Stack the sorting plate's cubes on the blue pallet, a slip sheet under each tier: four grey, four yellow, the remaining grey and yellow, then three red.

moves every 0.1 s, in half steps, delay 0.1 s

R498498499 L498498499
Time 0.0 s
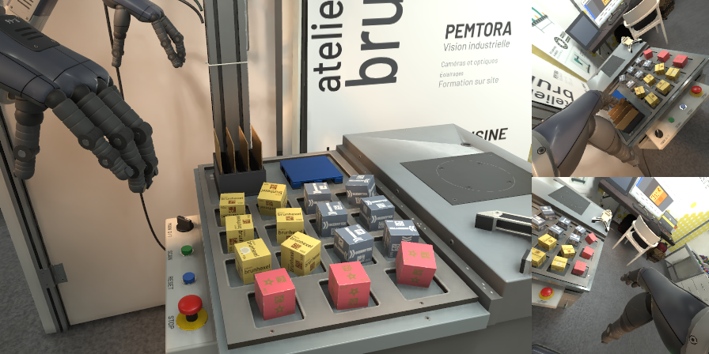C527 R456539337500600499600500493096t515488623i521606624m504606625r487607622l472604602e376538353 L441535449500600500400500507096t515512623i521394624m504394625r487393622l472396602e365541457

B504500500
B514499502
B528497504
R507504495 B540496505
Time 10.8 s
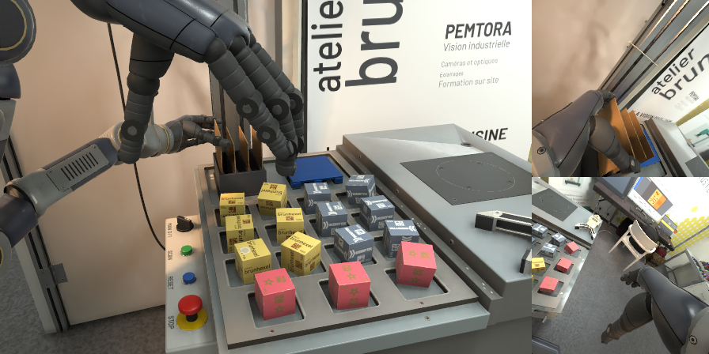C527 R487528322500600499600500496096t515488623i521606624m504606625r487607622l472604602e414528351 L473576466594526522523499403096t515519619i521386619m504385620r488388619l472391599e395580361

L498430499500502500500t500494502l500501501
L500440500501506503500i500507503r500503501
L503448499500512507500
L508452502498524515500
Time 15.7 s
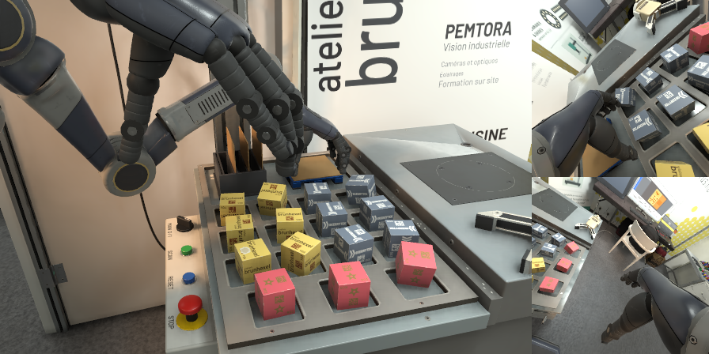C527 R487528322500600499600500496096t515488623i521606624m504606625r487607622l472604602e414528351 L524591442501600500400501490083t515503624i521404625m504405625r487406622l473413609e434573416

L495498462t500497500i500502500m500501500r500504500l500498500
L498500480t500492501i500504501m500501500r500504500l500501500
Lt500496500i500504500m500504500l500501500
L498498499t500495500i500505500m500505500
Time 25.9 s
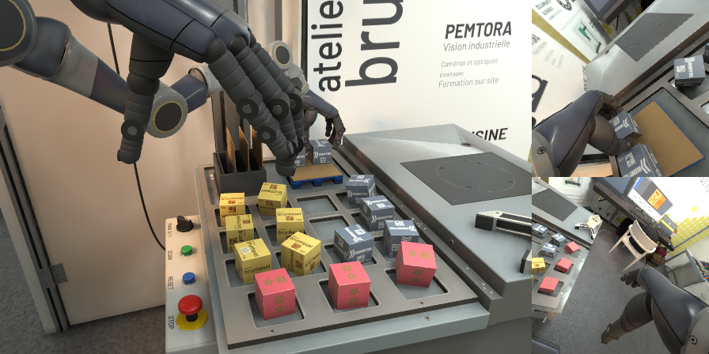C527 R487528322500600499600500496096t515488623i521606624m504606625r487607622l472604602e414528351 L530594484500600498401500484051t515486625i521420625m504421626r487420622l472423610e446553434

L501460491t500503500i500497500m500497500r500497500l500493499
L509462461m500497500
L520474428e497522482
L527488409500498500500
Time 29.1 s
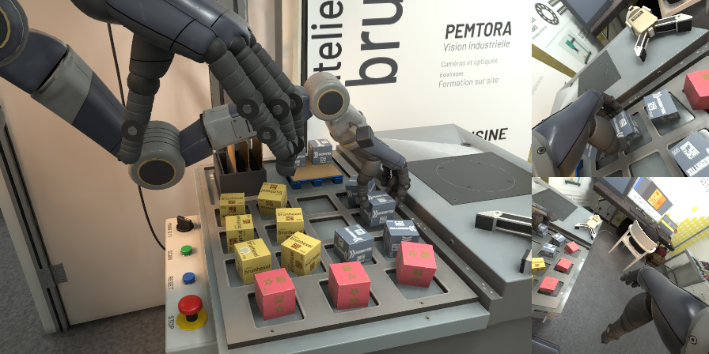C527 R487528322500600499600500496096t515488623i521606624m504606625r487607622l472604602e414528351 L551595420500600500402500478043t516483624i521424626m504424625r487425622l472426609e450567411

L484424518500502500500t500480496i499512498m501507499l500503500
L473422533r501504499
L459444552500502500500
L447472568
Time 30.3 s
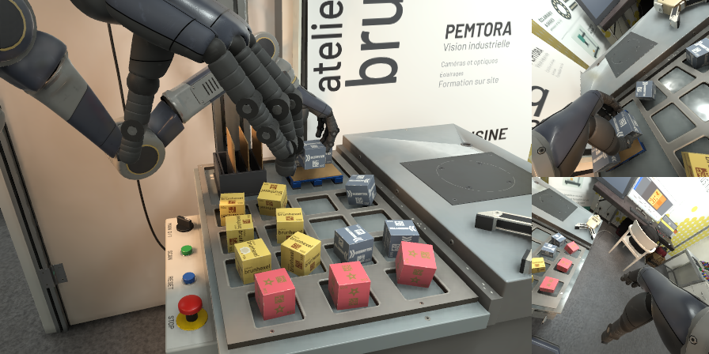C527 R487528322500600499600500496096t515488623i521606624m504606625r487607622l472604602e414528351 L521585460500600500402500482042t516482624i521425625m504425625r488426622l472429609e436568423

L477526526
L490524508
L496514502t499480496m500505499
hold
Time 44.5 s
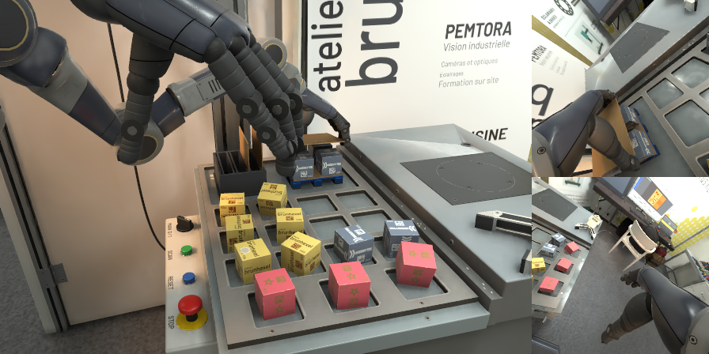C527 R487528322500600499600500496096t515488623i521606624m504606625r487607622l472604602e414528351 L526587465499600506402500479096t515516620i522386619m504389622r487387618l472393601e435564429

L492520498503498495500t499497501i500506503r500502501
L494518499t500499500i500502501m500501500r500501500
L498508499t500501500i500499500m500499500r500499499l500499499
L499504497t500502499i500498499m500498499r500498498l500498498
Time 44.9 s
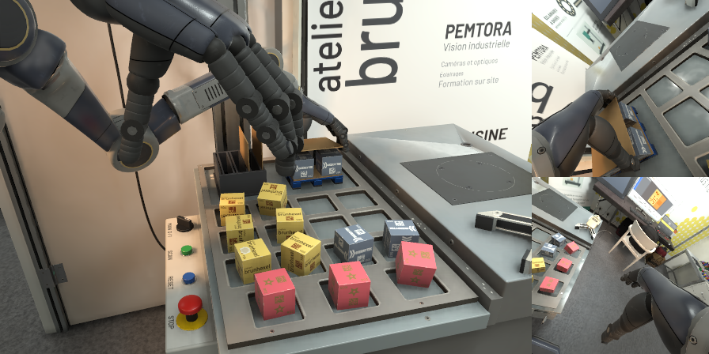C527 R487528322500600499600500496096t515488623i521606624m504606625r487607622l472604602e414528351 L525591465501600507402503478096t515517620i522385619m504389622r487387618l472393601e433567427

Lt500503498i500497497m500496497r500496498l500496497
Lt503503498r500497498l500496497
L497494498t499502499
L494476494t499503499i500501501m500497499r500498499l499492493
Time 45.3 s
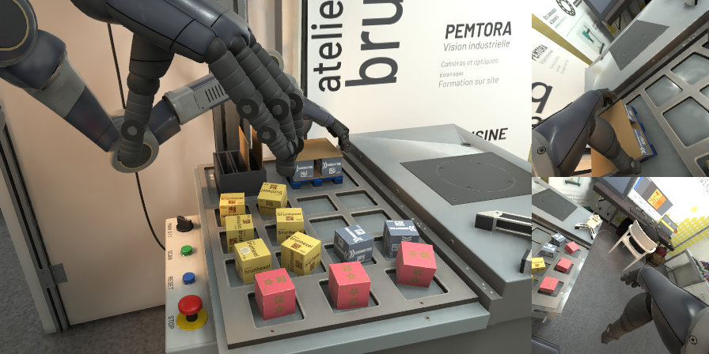C527 R487528322500600499600500496096t515488623i521606624m504606625r487607622l472604602e414528351 L525591465501600507402503478096t517521618i522382616m504385619r487383615l473393600e433567427

L487460483503502499500t498500500i499503502m500502502r500503503l499505503
L469464458507514500500t500489506i499511507m500510506r500511507l499513507
L452482433511526502500i500511507m500511506r500513506
L445498425515530502500t501490505i500511506m500511504r500514503l500510504
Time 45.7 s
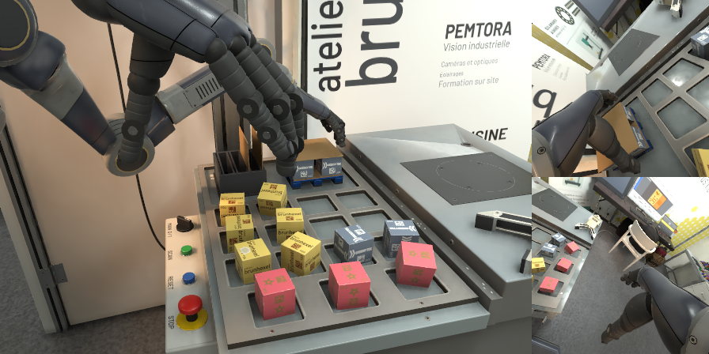C527 R487528322500600499600500496096t515488623i521606624m504606625r487607622l472604602e414528351 L521585459502599511401503485096t515517621i521388621m504390623r487389620l473403606e431568426

L448508424518532501500t500488502i500513503m500511501r500512501l500506502e453534462
L449512427515534502500t500490501i500512501m500513500r500512500l500505501
L448514428515534502500t500489500i500511500m500512500r500512500l499502500
L449516427515532502500t500488500i500512500m500513500r500512500l499499499
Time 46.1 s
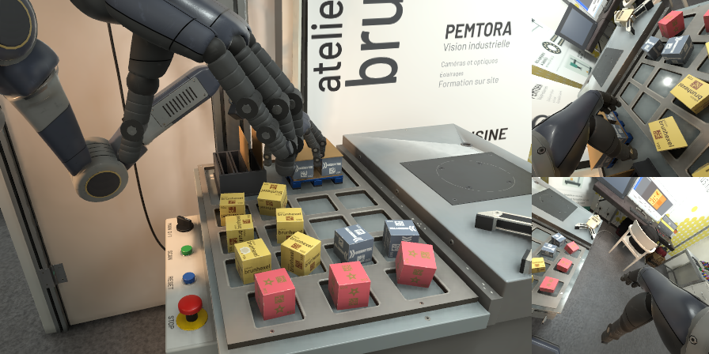C527 R487528322500600499600500496096t515488623i521606624m504606625r487607622l472604602e414528351 L509587443505597522401503510082t515502624i521404625m504405625r487406622l474416611e420576417

L449516429512528503500t500495500i500502500m500501500r500505500l499495498
L459514445506518501500t500494500i500504500m500502500r500504500l499497498
L470512461t500497500i500504500m500504500l499495498
L485508479501502503500t500496500i500506500m500505500l499497498
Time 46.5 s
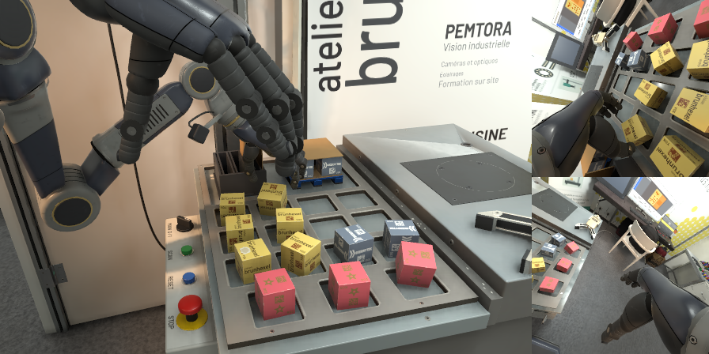C527 R487528322500600499600500496096t515488623i521606624m504606625r487607622l472604602e414528351 L500590430509595528404501527067t515493624i521412625m504412625r487415622l473417611e412582403

Li500502500m500501500l499497498
L498500499500500500500t500492500i500503500m500501500l499497498
Lt500498500i500501500l499497498
Lt500501500l499498499
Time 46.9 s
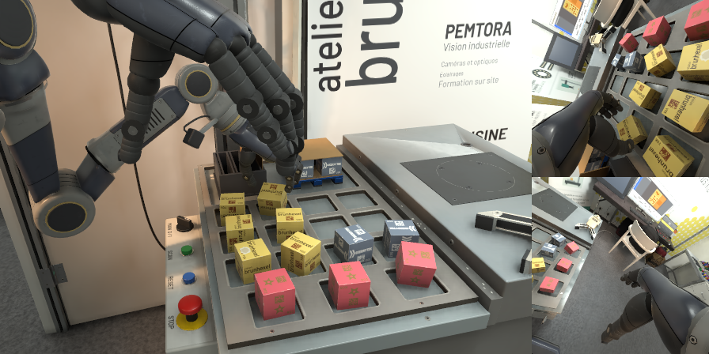C527 R487528322500600499600500496096t515488623i521606624m504606625r487607622l472604602e414528351 L498591429509595529404501527056t515487624i521417625m504415625r487416622l473417611e411583400

L498500499t500503500l499497499
L499516502
L500532507
L501534510
L500528507t500496500i500504500m500504500r500504500l499495498
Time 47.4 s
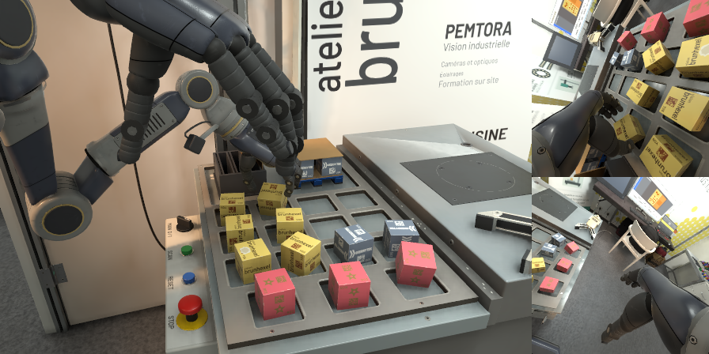C527 R487528322500600499600500496096t515488623i521606624m504606625r487607622l472604602e414528351 L499595430509595528404501527058t515490624i521417625m504416625r487416622l473418611e410584398

L499516502t500490500i500511500m500511500r500511500l499503498
L499506502t500494500i500503500m500501500r500506500l499503498
Lt500498500i500502500m500502500l500497498
Lt500497500i500502500m500501500r500501500l500500499
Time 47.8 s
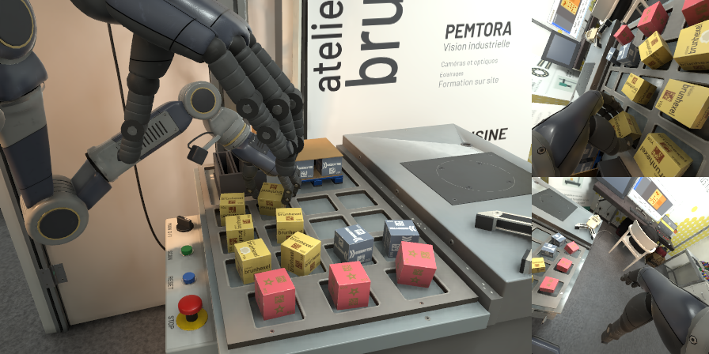C527 R487528322500600499600500496096t515488623i521606624m504606625r487607622l472604602e414528351 L499599431509595529404501527046t515484625i521423625m504423625r487423622l473421610e410584396

Lt501489498i500507499m500505499l500507500
L498496499t501481497i500511499m500506499r500503499
L498486499t501481496i500511498r500503499
L498470499t501481496i500512498m500507499l500503500
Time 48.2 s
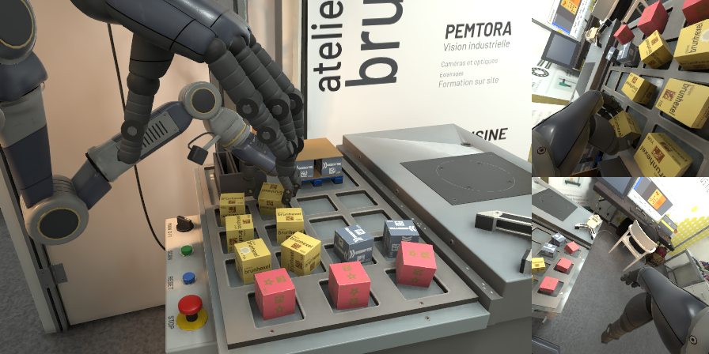C527 R487528322500600499600500496096t515488623i521606624m504606625r487607622l472604602e414528351 L499599431509595529404500527043t516482624i521424625m504423625r487424622l472425609e410584396

L502450504497498501500t500481496i500512498
L509438512496494502500l500502500
L521436534492486502500e533472585
L534438556486478501500e542460596
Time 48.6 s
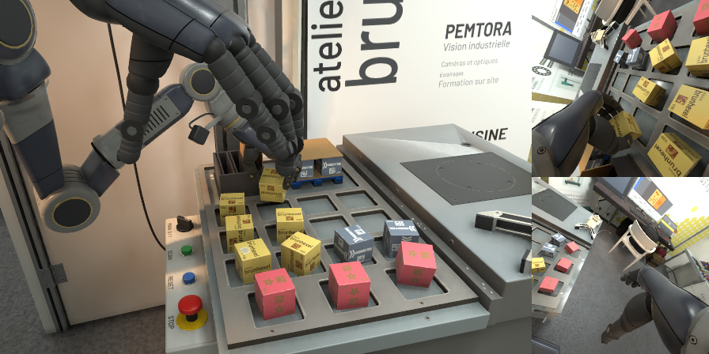C527 R487528322500600499600500496096t515488623i521606624m504606625r487607622l472604602e414528351 L500589432507596527403500525042t516481624i521424625m504424625r487424621l472428609e413582404

L543452575482474499500
L546468586482474499500
L539476594481472500500
L528480597481472500500
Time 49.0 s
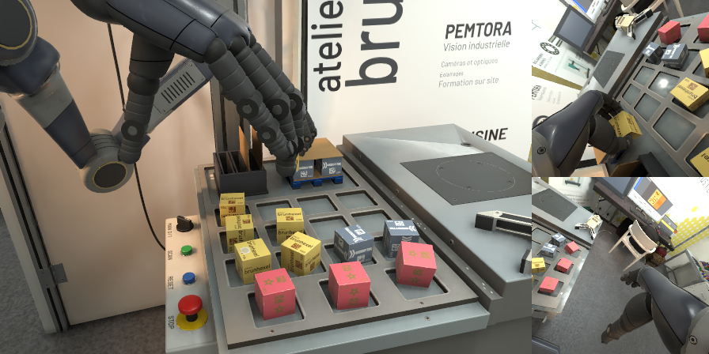C527 R487528322500600499600500496096t515488623i521606624m504606625r487607622l472604602e414528351 L509579448503599516400502507042t515481624i521425625m504424625r487424621l472428609e423572423

L515480598484474500500
L505482599487476499500
L499490586491482499500
L496500568496492500500e506468529
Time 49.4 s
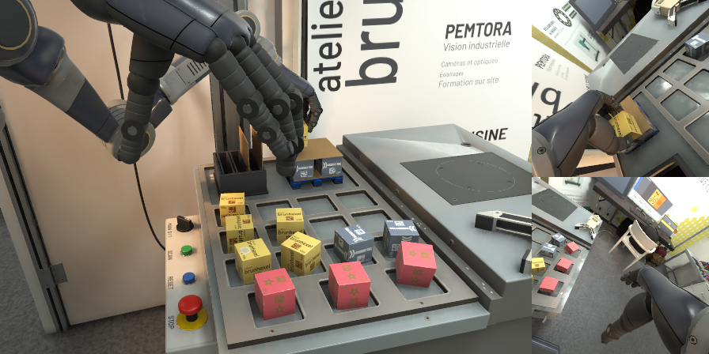C527 R487528322500600499600500496096t515488623i521606624m504606625r487607622l472604602e414528351 L514575470500600502401500487042t515481624i521425625m504424625r487424621l472428609e431562433

L497512540
L497520517501498498500
L498514503
hold
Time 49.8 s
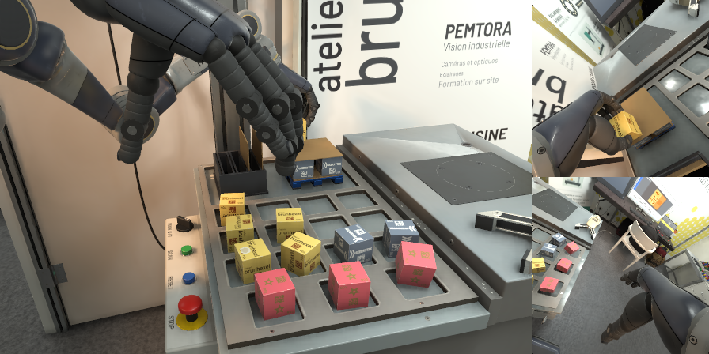C527 R487528322500600499600500496096t515488623i521606624m504606625r487607622l472604602e414528351 L514578480500600499402500483042t515481624i521425625m504424625r487424621l472428609e431558437

hold
L498508499502500501500t500485497i499509499m500505499
L497518501502498504500t500495500i500503500m500502500r500501500
L498514499t500501500i500499500m500499500r500499500l500499500
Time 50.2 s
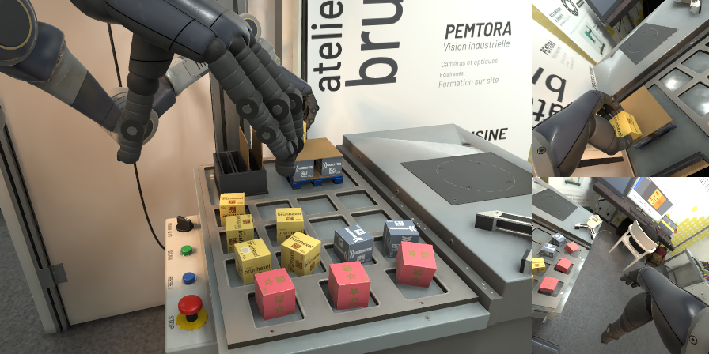C527 R487528322500600499600500496096t515488623i521606624m504606625r487607622l472604602e414528351 L514579480500600500402500482042t515482624i521424625m504424625r487424621l472428609e431559437

L497504498t500502500i500498500m500498500r500498500l500497500
L497500498t500502500i500497500m500496500r500496500l500496500
L498494499t500503500i500496500m500496500r500495500l500495500
L499474497t500504500i500496500m500496500l500490500
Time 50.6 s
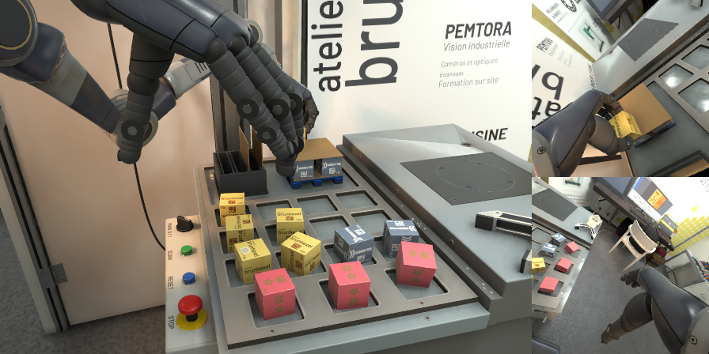C527 R487528322500600499600500496096t515488623i521606624m504606625r487607622l472604602e414528351 L513581480499600501402499481048t515484625i521422626m504422625r487422621l472426609e431560436

L494452491
L477448465t500503500i500497500m500497500r500497500
L459458436500502500500m500498500l500497500
L449482418500506500500i500499500
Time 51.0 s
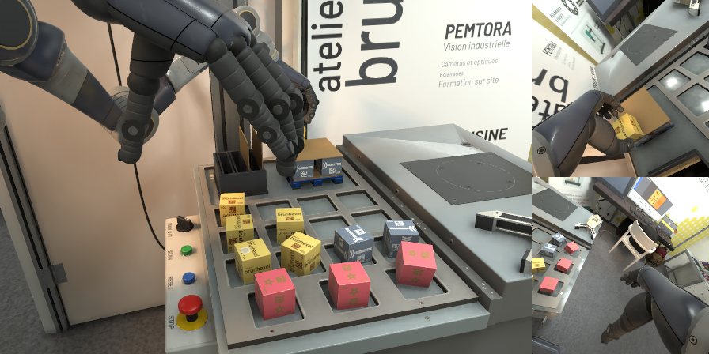C527 R487528322500600499600500496096t515488623i521606624m504606625r487607622l472604602e414528351 L512573477499600501402499481056t515488625i521418626m504418625r487418621l472416609e430559437

L446502411500508500500
L445512410497508501500e460548455
L443516409497508501500e458546449
L444516407497508501500e463544442
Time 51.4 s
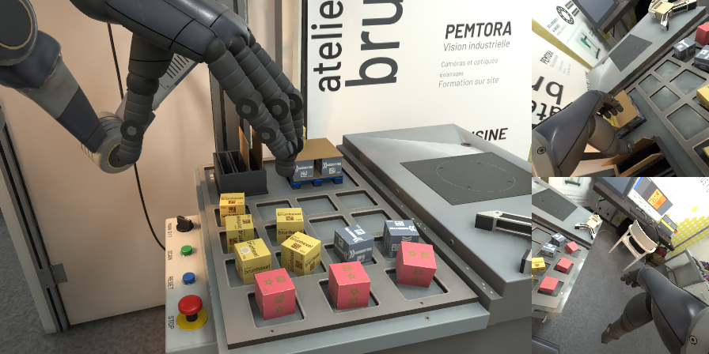C527 R487528322500600499600500496096t515488623i521606624m504606625r487607622l472604602e414528351 L500572459500600501401500486058t515489625i521417626m504417625r487416621l472414610e422569428

L444516407497506501500
L445522410500506500500
L447530414500508500500
L455544424497508501500
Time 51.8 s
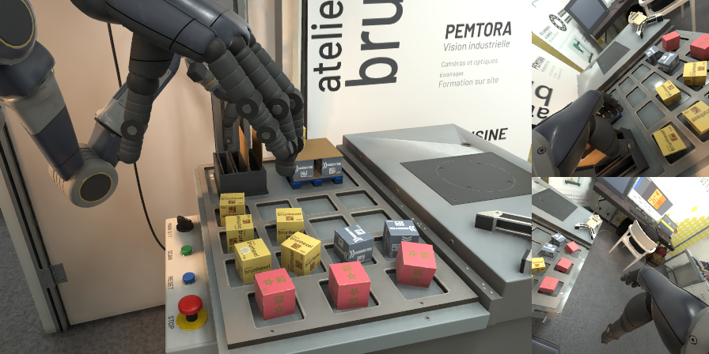C527 R487528322500600499600500496096t515488623i521606624m504606625r487607622l472604602e414528351 L488577439500600501400501491058t515489625i521417626m504416625r487416621l472414610e414579412

L464558440
L477556465499502502500
L490544485
L496524495
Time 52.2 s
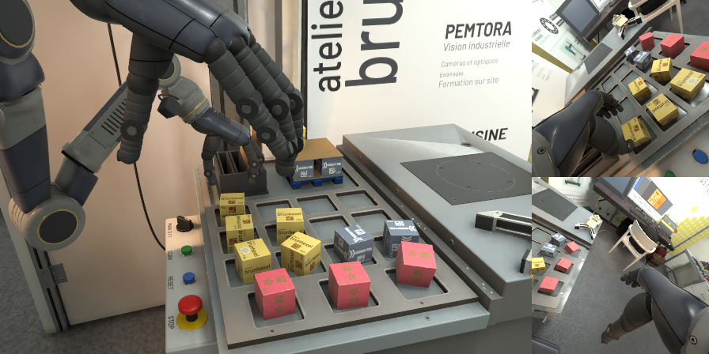C527 R487528322500600499600500496096t515488623i521606624m504606625r487607622l472604602e414528351 L480588426500600500400500494058t515489625i521417626m504416625r487416621l472414610e408585390

hold
hold
hold
L498516499
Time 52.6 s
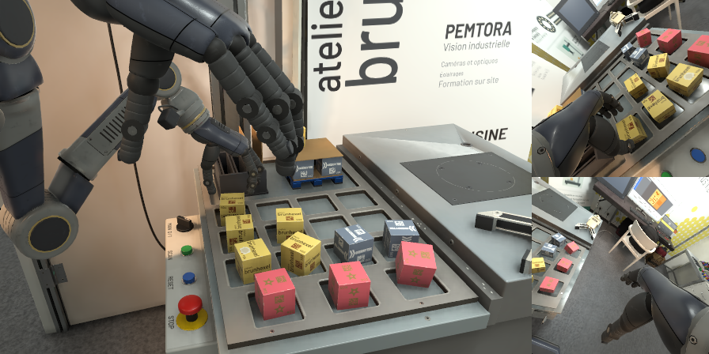C527 R487528322500600499600500496096t515488623i521606624m504606625r487607622l472604602e414528351 L480591426500600500400500494058t515489625i521417626m504416625r487416621l472414610e407585387

L498534499r500502500l500502500
L498536499t500494500i500503500m500502500
L498528496t500497500m500503500r500503500
L498518496t500495500i500510500m500510500r500505500l500509500
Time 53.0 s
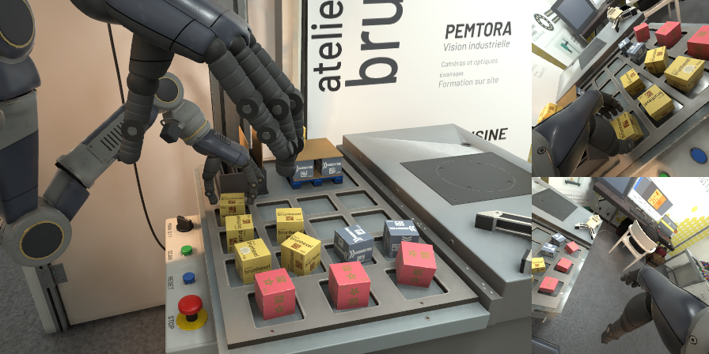C527 R487528322500600499600500496096t515488623i521606624m504606625r487607622l472604602e414528351 L480598426500600500400500494054t515487625i521418626m504417625r487418621l472416610e407585382

L498508499t500495499i500503499m500502499r500506500l500506500
Lt500498500i500502500m500502500r500503500l500500499
L498496499t500498500i500502500m500501500r500507500l500505500
L498484499t500491499i500507500m500505500
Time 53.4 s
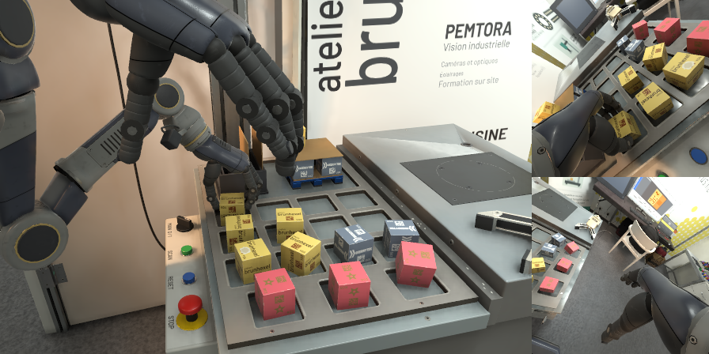C527 R487528322500600499600500496096t515488623i521606624m504606625r487607622l472604602e414528351 L480600426500600500400500494047t516484624i521423625m504422625r487423621l472421609e406585380

L502472501t501483497i500511498m500506499r500502500
L514460511t501479496i500510498m500505499r501502500
L530452523t500479496i500512498m500506499r501503499l500502500
L548452536
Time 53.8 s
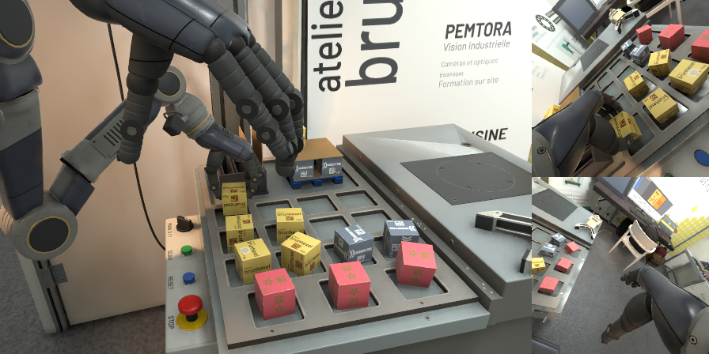C527 R487528322500600499600500496096t515488623i521606624m504606625r487607622l472604602e414528351 L482593428500600500400500494042t516482624i521425625m504425625r488425622l472427610e407585386

L563454547500498500500e530476616
L568456553501496498500r500502500e538466612
L569456556501494498500
L568456558
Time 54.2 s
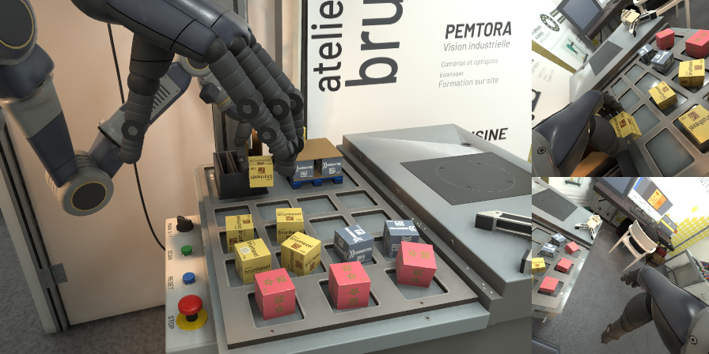C527 R487528322500600499600500496096t515488623i521606624m504606625r487607622l472604602e414528351 L496583439499600500400499493042t516483624i521426625m504425625r488425622l472429610e415580411

L566456561501496498500t501481496i499510498
L562458563501494498500
L557458568501494498500t500482497
L551458573501494498500
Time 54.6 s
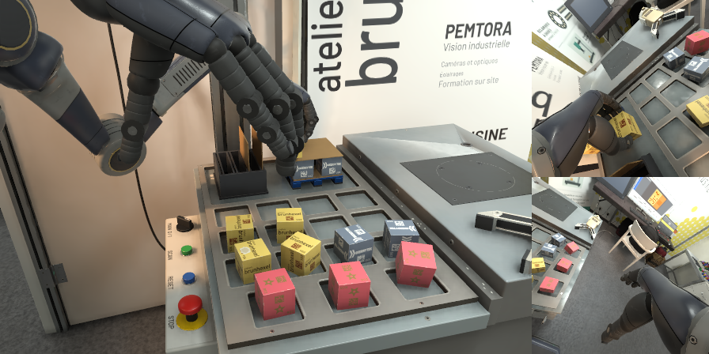C527 R487528322500600499600500496096t515488623i521606624m504606625r487607622l472604602e414528351 L511574453499600500401499489042t516482624i521426625m504425625r488425622l472429610e426569428

L549458577501494498500
L546460579501496498500
L543466580501496498500
L540494576501496498500t500483497m500505499e532442524
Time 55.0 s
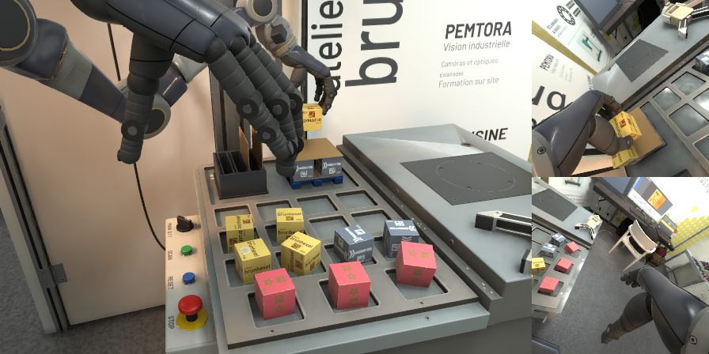C527 R487528322500600499600500496096t515488623i521606624m504606625r487607622l472604602e414528351 L523565470499600499401499485042t516483624i521426625m504425625r487425622l472429610e437554438

L536524568501496498500t500484497i500509499e524456515
L523548547
L510560522504498498500
L501552505
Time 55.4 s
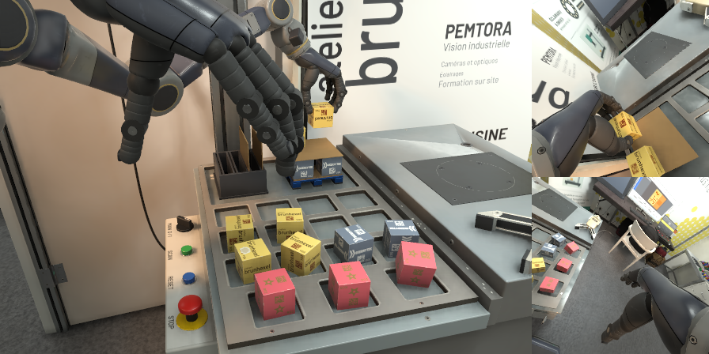C527 R487528322500600499600500496096t515488623i521606624m504606625r487607622l472604602e414528351 L530571483499600499401499483042t516483624i521425626m504425625r487425622l472429610e444544441

L496536500
L496518500t500485498m501504499
Lt500486498
hold
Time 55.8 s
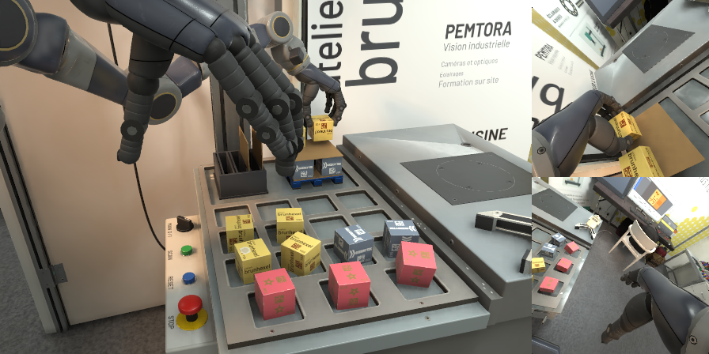C527 R487528322500600499600500496096t515488623i521606624m504606625r487607622l472604602e414528351 L530578484500600500402500483043t516483624i521426626m504425625r488425622l472429610e443548439

Li500508499
L497500498t500489498i500506499m500503499r500502500
L498508499496498502500t500496500i500502500m500501500r500501500
L500514500495496504500t500501500i500499500m500499500r500499500l500499500
L500510500t500502500i500498500m500498500r500498500l500497500
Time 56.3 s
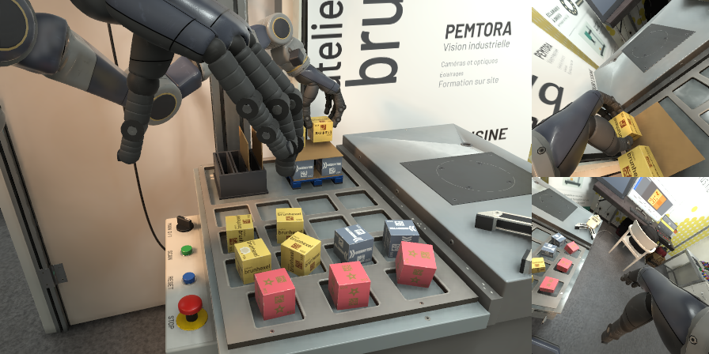C527 R487528322500600499600500496096t515488623i521606624m504606625r487607622l472604602e414528351 L530580484499600499402499482043t516484625i521425626m504425625r487425622l472429610e443548439

L498504499t500503500i500497500m500496500r500496500l500496500
Lt500504500i500496500m500496500r500495500l500495500
L498494496i500495500m500496500r500495500l500490500
L498476496t499501500
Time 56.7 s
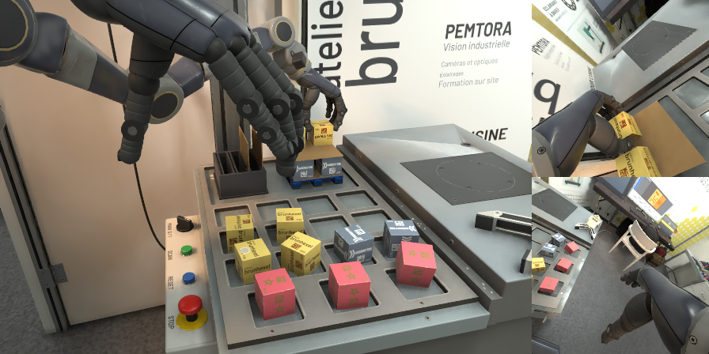C527 R487528322500600499600500496096t515488623i521606624m504606625r487607622l472604602e414528351 L531581484498600498402498481051t516487625i521422626m504421626r487421622l472425610e444547439

L495460490t499501500i500496500m500497500r500497500l501493499
L484466460500502500500m500497500r500497500
L475482426
L472500408500504500500l500499500
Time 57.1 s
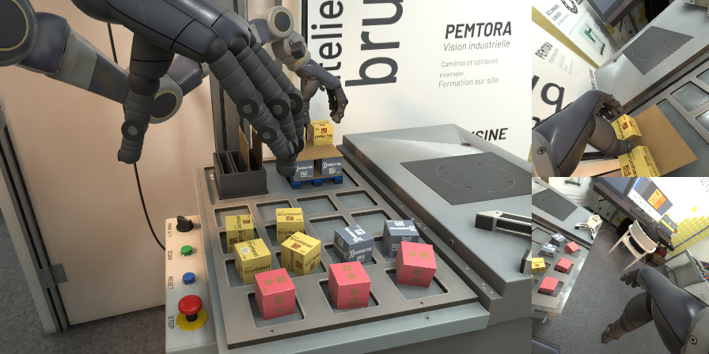C527 R487528322500600499600500496096t515488623i521606624m504606625r487607622l472604602e414528351 L529575480498600498402498481057t515489625i521417626m504417626r487417622l473415609e443549439

L469512404500508500500
L469518404500510500500e463552468
L469518404500510500500
L469518404500508500500
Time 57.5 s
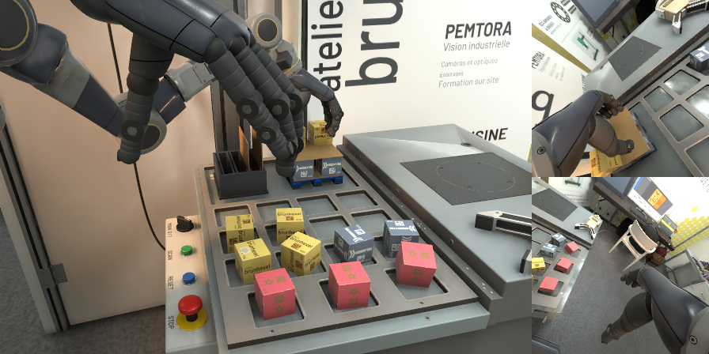C527 R487528322500600499600500496096t515488623i521606624m504606625r487607622l472604602e414528351 L523577460499600499401499486058t515490625i521416626m504416626r487416622l473414609e435562432

L469518404500508500500
L469518404500510500500
L469518404500510500500
L471518405500508500500
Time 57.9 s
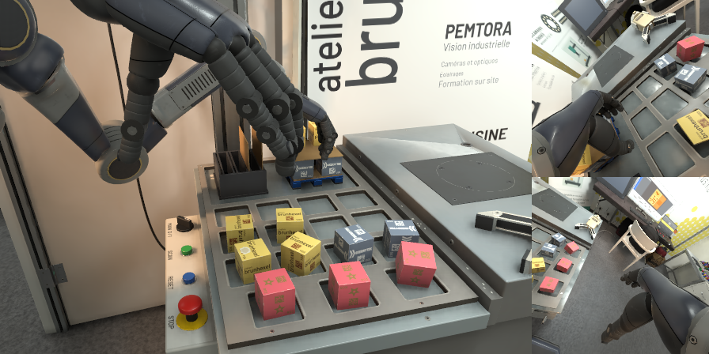C527 R487528322500600499600500496096t515488623i521606624m504606625r487607622l472604602e414528351 L516582439500600500400500493058t515490625i521416626m504416626r487416622l473414609e428572422

L470518407500508500500e473528456
L471520412500506500500e470526456
L475524422500504500500
L481526442
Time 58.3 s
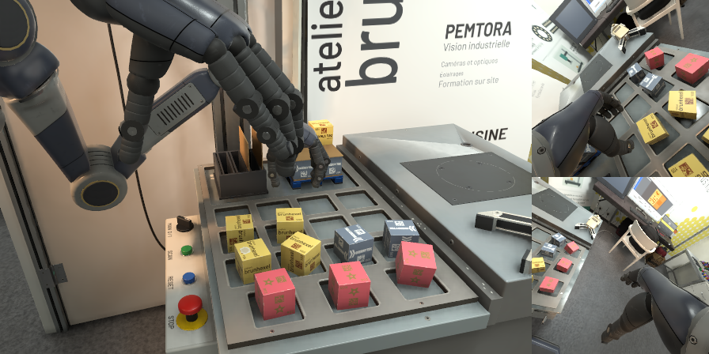C527 R487528322500600499600500496096t515488623i521606624m504606625r487607622l472604602e414528351 L510586419500600500400500498058t515490625i521416626m504416626r487416622l473414609e421579411

L489524465500502500500
L493514484
hold
hold
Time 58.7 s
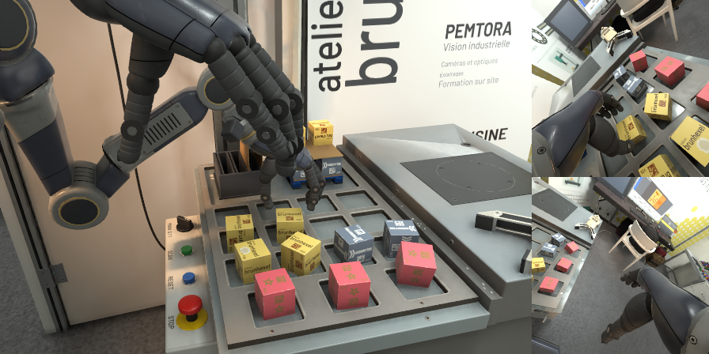C527 R487528322500600499600500496096t515488623i521606624m504606625r487607622l472604602e414528351 L507591410500600500400500500058t515490625i521416626m504416626r487416622l473414609e417582404

hold
hold
L498516499
L498534499t500498500i500502500m500502500r500502500l500502500
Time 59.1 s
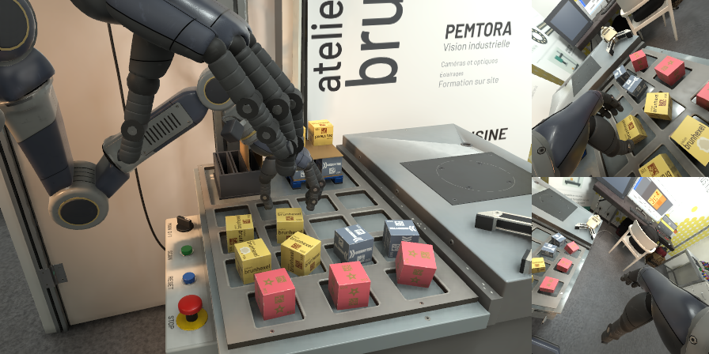C527 R487528322500600499600500496096t515488623i521606624m504606625r487607622l472604602e414528351 L507591410500600500400500500058t515490625i521416626m504416626r487416622l473414609e417582404

L498536499t500495500i500501500
L499528497500500500500t500497500m500503500r500503500l500503500
L499518497t500496500i500509500m500505500r500505500l500505500
L498508499t500496500m500505500r500505500l500505500
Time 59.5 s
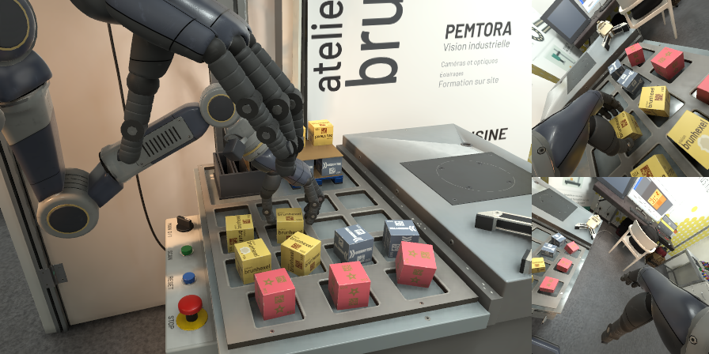C527 R487528322500600499600500496096t515488623i521606624m504606625r487607622l472604602e414528351 L507599410500600500400500500053t515486625i521418626m504419626r487419622l473417609e414583400

Li500505500m500506500r500505500l500505500
L498496499t500500499i500503499m500501499r500507500l500506500
L498486499t501492499i499507499m500501499r500507500l500506500
L499474502t501484497i499510498m500503499
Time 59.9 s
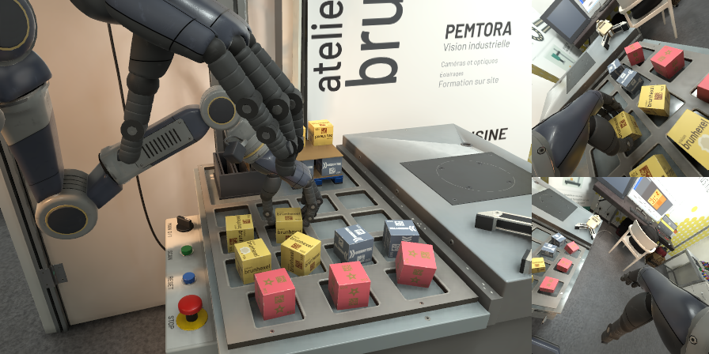C527 R487528322500600499600500496096t515488623i521606624m504606625r487607622l472604602e414528351 L507599410500600500400500500046t515486624i521425626m504424625r487426622l472425609e414583399

L501462517500498500500t501478496i500511498m500504499r500503499
L505454538i500511498r500503499
L511456563500496500500t500479496i500513497m500504499l500502500
L513460583500492500500
